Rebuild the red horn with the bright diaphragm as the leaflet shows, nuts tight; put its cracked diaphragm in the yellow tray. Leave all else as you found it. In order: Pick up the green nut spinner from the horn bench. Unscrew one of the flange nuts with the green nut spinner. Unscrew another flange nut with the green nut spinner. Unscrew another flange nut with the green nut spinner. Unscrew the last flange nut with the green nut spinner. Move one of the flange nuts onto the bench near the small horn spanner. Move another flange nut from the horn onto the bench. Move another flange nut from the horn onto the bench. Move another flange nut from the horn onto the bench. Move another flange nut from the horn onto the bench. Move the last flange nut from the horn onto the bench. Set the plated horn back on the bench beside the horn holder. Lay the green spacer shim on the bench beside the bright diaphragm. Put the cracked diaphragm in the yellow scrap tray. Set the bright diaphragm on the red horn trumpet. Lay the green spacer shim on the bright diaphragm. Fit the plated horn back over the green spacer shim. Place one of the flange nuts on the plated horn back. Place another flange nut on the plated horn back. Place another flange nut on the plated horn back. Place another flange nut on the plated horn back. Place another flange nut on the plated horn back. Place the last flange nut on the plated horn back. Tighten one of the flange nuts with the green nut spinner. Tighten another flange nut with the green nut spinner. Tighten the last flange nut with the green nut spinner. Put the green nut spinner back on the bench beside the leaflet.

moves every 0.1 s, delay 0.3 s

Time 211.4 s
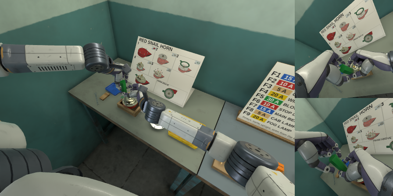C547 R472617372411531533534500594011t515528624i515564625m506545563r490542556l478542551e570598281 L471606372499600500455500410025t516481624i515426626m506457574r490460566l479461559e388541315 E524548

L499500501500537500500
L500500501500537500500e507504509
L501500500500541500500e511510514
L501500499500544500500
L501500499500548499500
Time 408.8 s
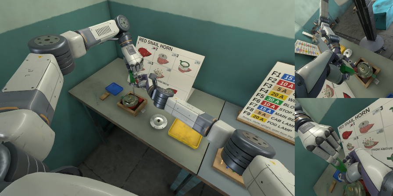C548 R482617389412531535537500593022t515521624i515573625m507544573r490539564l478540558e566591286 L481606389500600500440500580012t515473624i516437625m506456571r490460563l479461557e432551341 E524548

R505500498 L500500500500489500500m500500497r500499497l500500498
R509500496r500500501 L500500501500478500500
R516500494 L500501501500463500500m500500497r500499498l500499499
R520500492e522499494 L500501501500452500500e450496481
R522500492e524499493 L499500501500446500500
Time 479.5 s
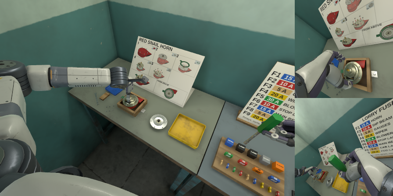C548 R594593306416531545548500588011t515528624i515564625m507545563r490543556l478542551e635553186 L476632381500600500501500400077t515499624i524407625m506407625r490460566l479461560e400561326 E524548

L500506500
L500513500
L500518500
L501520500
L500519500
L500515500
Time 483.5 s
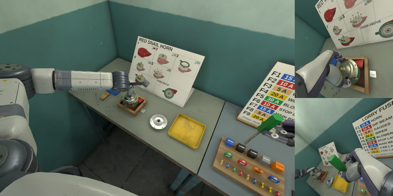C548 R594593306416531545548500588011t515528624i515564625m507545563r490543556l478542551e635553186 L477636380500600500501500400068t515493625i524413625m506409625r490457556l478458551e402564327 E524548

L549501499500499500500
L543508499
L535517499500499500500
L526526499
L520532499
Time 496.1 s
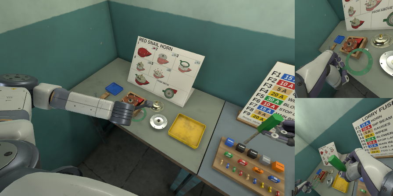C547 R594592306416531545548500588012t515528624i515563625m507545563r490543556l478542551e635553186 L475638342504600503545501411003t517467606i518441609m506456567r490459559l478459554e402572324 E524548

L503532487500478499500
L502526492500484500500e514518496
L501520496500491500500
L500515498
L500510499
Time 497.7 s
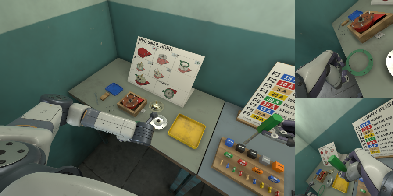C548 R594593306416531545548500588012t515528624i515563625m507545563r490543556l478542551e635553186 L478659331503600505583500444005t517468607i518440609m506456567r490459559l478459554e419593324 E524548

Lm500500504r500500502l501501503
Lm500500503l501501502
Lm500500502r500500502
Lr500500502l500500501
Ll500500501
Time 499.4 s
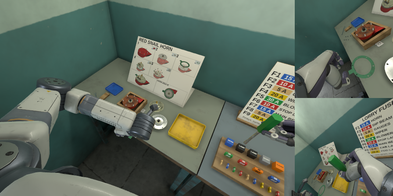C548 R594593306416531545548500588011t515528624i515564625m507545563r490543556l478542551e634553186 L478644330503600506583500444013t517473606i517433608m506457574r490459565l479461559e421579332 E524548

hold
hold
hold
hold
hold
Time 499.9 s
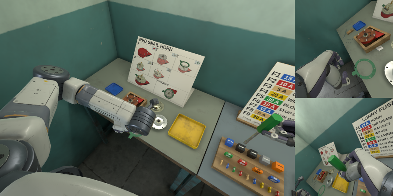C548 R594593306416531545548500588011t515528624i515564625m507545563r490543556l478542551e635553186 L478638330503600505583500445013t517473606i517433608m506457574r490459565l479461559e422572335 E524548

L501500500
L501500501
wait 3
Lt500500501i500499502m500500501
Lt501506509i499491511m500499512
Lt500520517i501477517m499487534
Lt499531516i505468513m499458547
Lt500532507i504475505m500446537
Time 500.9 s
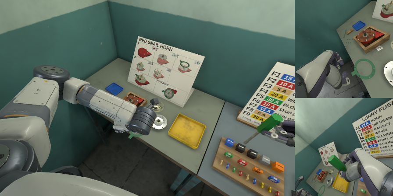C548 R594593306416531545548500588011t515528624i515564625m507545563r490543556l478542551e635553186 L478638331503600505583500444014t517473607i517432609m506457575r490459565l479461559e422572335 E524548

Lt498520500i505489501m501452516
Lt498509498i503495499m501473502
hold
hold
hold
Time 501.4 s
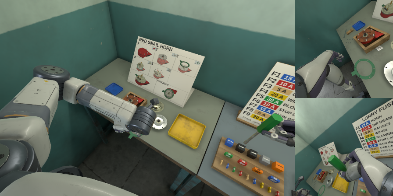C548 R594593306416531545548500588011t515528624i515564625m507545563r490543556l478542551e635553186 L478638331503600505583500444096t517511624i522397625m506400626r490459565l479461559e422572335 E524548

L500497501500501500500t500489502i500512501m500512500
L500493502500503500500
L500486505500508500500t500486501i500512500m500511500
L499482508499512500500t500490500i501509500m500511500
L499483513499515501500t499491500i501510500m500511500
L499486519500516501500t500491500i500511500m500512500
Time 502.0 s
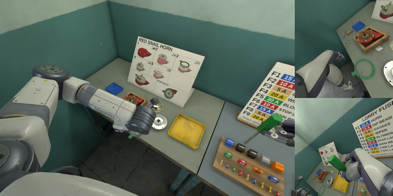C548 R594593306416531545548500588011t515528624i515564625m507545563r490543556l478542551e635553186 L478636331503600505582500443085t515504625i523406626m506403626r490459565l479461559e422571335 E524548

L499492525500517501500t500491500i500510500m500512500
L498496530499517501500t500492500i500511500m500512500
L498499532499517501500t500491500i500512500m500513500e480485493
L498499534500517500500t500491500i500507500m500506500e481486492
L498500534500517500500t500490499i500504499m500505499e484488492
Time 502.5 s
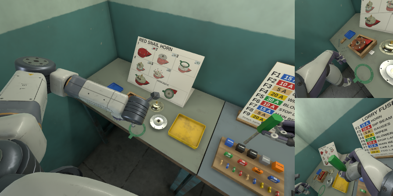C548 R594593306416531545548500588011t515528624i515564625m507545563r490543556l478542551e635553186 L478629339503600504565501424053t515489625i524421626m506420626r490459565l479461559e415563334 E524548

L498500534500517501500t500497499i500504499m500504499
L498500533500517501500t500496500i500501500m500501500
L498500533500517501500t500498500i500502500m500501500
L498500533500518501500i500499500m500499500
L498500533500517500500
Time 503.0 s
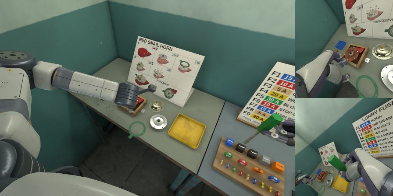C548 R594592306416531545548500588011t515528624i515564625m507545563r490543556l478542551e635553186 L477628356502600501539500408028t515476624i524433625m506433625r490459565l479461559e406556330 E524548

L498501531500517500500
L498504529500517501500
L499508522500515501500
L499512515500512500500e500499500
L499511508501507500500
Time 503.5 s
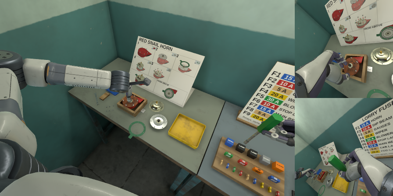C548 R594592306416531545548500588011t515528624i515564625m507545563r490543556l478542551e635553186 L476629373501600500509500400026t515474624i524433625m506433625r490459565l479461559e401554327 E524548

L500508503501503500500
L501504500500501500500
hold
L500500500
hold
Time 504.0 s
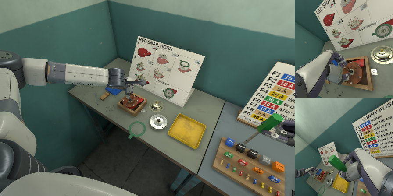C548 R594592306416531545548500588011t515528624i515564625m507545563r490543556l478542551e635553186 L475633380500600500491500400026t515474624i524433625m506433625r490459565l479461559e400554327 E524548

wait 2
L500504499
L500508499
L500513499
L500515499
L500516499
L500513500
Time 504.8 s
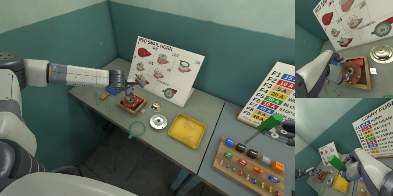C548 R594592306416531545548500588011t515528624i515564625m507545563r490543556l478542551e635553186 L476635380500600500490500400026t515474624i524433625m506433625r490459565l479461559e401555327 E524548

L500509500
L500504500
L500501500
hold
hold
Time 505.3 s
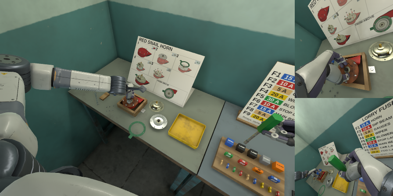C548 R594592306416531545548500588011t515528624i515564625m507545563r490543556l478542551e635553186 L476642380500600500490500400026t515474624i524433625m506433625r490459565l479461559e402558328 E524548

Lt500495500i500504500m500504500
hold
Lt500495500i500504500m500505500
Lt500496500i500504500m500505500
Lt500496500i500504500m500505500
Lt500496500i500505500m500505500
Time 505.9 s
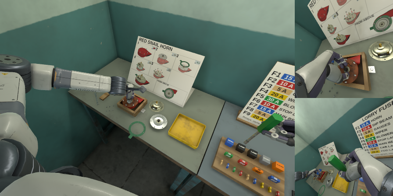C548 R594592306416531545548500588011t515528624i515564625m507545563r490543556l478542551e635553186 L476642380500600500490500400020t515471624i524436625m506436625r490459565l479461559e402558328 E524548

Lt500496500i500505500m501505500
Lt500496500i500505500m501505500
Lt499500500i500505500m501500500
Lt500496499i499501500m499502499
Lt500491497i499502499m499504498r500500498l500499498
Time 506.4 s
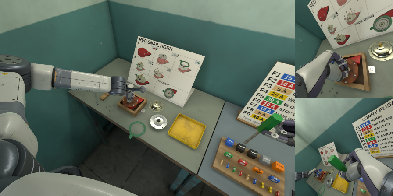C548 R594592306416531545548500588011t515528624i515564625m507545563r490543556l478542551e635553186 L476642380500600500490500400007t516465625i524442626m506443626r490459565l479461559e402558328 E524548

Lt501489496i499502498m499505497r500500497l501500497
Lt501492497m500504498l501500497
Li499504499m500505498r500500497l501500497
Lt500493498r499500497
Ll500500498
Lt500492498r500500497l500500498
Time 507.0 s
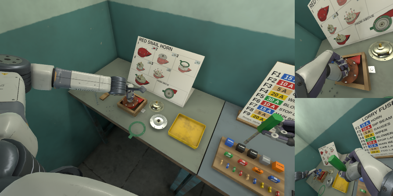C548 R594592306416531545548500588011t515528624i515564625m507545563r490543556l478542551e635553186 L476642380500600500490500400004t516463624i524443625m506444625r491459563l479461557e402558328 E524548

hold
L500498500
L500496500r500499498l500499499
L500494500
L500492500
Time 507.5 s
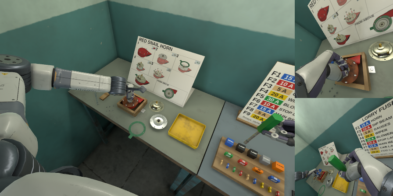C548 R594592306416531545548500588011t515528624i515564625m507545563r490543556l478542551e634553186 L476642380500600500490500400004t516464624i524444625m506444625r490460559l479461553e402558328 E524548

L500491500r499499499l500499499
L500490500
L501490499t500490497i499504498m500505498r500499499l500499499
L503490498t500489497i499505498m500506498r500499499
L510489494m500506497e503494503
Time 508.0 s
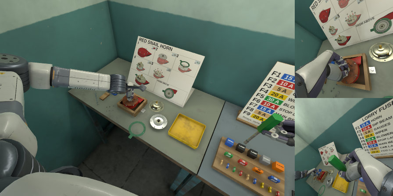C548 R594592306416531545548500588011t515528624i515564625m507545563r490543556l478542551e635553186 L476639380500600500490500400004t516464624i524444626m506444625r490458557l478459552e402557327 E524548

L519487489e509494507
L532489482e517497512
L541493477e526503516
L547497474500501500500e535504519
L548500473
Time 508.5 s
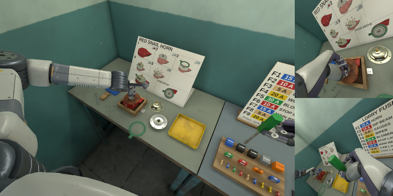C548 R594592306416531545548500588011t515528624i515564625m507545563r490543556l478542551e635553186 L480634378500600500490500400004t515463624i524444625m507444625r490457556l478458551e403555328 E524548

L548500472
L548500471e547507516
L549500471
L549500472
L548500472e551509507
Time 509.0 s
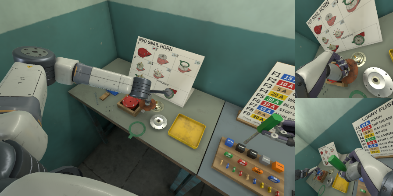C548 R594593306416531545548500588011t515528624i515564625m507545563r490543556l478542551e634553186 L503632365500600500490500401004t515463624i524444625m507444625r490457556l478458551e420558337 E524548

L548499473e552508504
L548501473500501500500e553506501
L546504473
L540510477
L532518481
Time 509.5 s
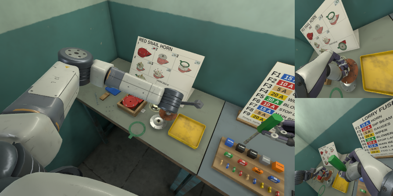C548 R594593306416531545548500588011t515528624i515564625m507545563r490543556l478542551e635553186 L528632350500600500490500401004t515463624i524444625m507444625r490457556l478458551e446562342 E524548

L523526487
L515531491e520516492
L508529495
L504523497
L502517499
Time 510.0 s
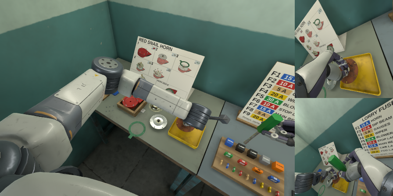C548 R594593306416531545548500588011t515528624i515564625m507545563r490543556l478542551e634553186 L547639339500600500489500401004t515463624i524444625m507444625r490457556l478458551e467569339 E524548

L500513500
L500509500t501489496m499507497
L500506500
hold
hold
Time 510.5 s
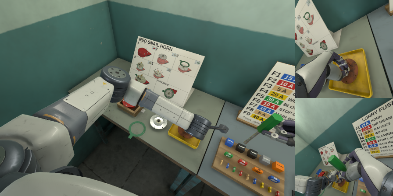C548 R594593306416531545548500588011t515528624i515564625m507545563r490543556l478542551e634553186 L550651338500600500489500401004t515463624i524444625m507444625r490457556l478458551e471575337 E524548

hold
L500500500t500495498i499502499m500503498
Lt500500501i500501500m500501500
Lt500502500i500498500m500498500
Lt500504500i500496500m500496500
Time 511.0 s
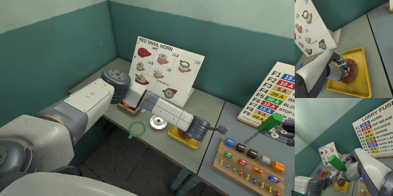C548 R594593306416531545548500588011t515528624i515564625m507545563r490543556l478542551e635553186 L550652338500600500489500401004t516463624i524444625m506444625r490457556l478458551e472576336 E524548

Lt500510499i501489499m500488499r500501502l500501501
Li500489500m500488500r500503503l500500503
Lt500506500i500493500m500493500r500502506l500501503
Lm500499500r500501504l501503504
Lr500500503l501502505
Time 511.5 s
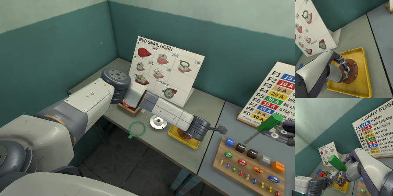C548 R594593306416531545548500588011t515528624i515564625m507545563r490543556l478542551e635553186 L550652338500600500489500401019t516470624i524437625m506436625r490458557l478459552e472576336 E524548

Lr500500502
L500499500r500500502
L500498500r500500502l500500502
L500494500r500500502
L500489500r500500502
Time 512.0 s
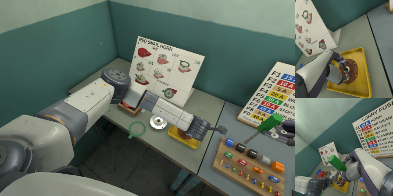C548 R594593306416531545548500588011t515528624i515564625m507545563r490543556l478542551e635553186 L550652338500600500489500401027t516474624i524432625m506432625r490460563l478461558e472576336 E524548

L500483500
L499477500r500500501e498486505
L499476500e498485505
L500480500e498487504
L500488500
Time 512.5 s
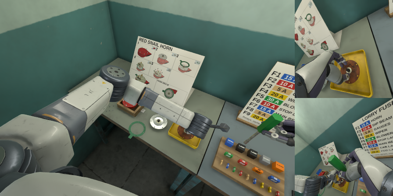C548 R594593306416531545548500588011t515528624i515564625m507545563r490543556l478542551e635553186 L550647338500600500489500401027t516474624i524432625m506432625r490460566l478461560e471574337 E524548

hold
Rt503513496i502489496
hold
hold
L499495500
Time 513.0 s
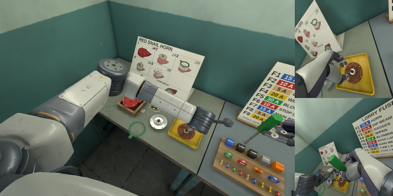C548 R594593306416531545548500588011t515528624i515564625m507545563r490543556l478542551e635553186 L550640338500600500489500401027t516474624i524432625m506432625r490460566l478461560e470569339 E524548

L497490501
L491481504
L484476506
L473477509
Rt500511497i501488497 L463483512e462484508
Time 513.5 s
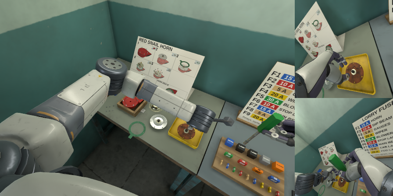C548 R594593306416531545548500588011t516529624i516565625m507545563r490543556l478542551e634553186 L549637338500600500489500401027t516474624i524432625m506432625r490460566l478461560e470568339 E524548

L454492515500499500500e453487506
L450498517e448492502
L452507516e450498498
L459514514e458500496
L471521509
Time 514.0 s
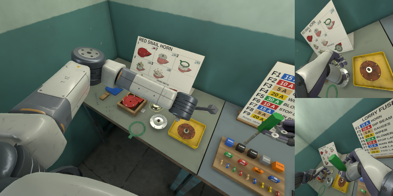C548 R594592306416531545548500588011t516529624i515565625m507545563r490543556l478542551e634553186 L531628344500600500490500401027t516474624i524432625m506432625r490460566l478461560e453561343 E524548

L482524506
L492519503
L497512502
L499505500
L500502500
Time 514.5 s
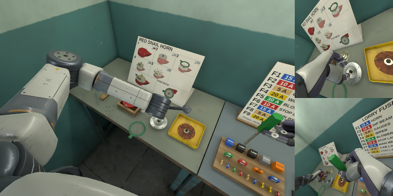C548 R594593306416531545548500588011t515529624i515565625m507545563r490543556l478542551e635553186 L515637349500600500490500401027t516474624i524432625m506432625r490460566l478461560e435563341 E524548

hold
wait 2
L500503499
L500507499
L500513499
L500516500
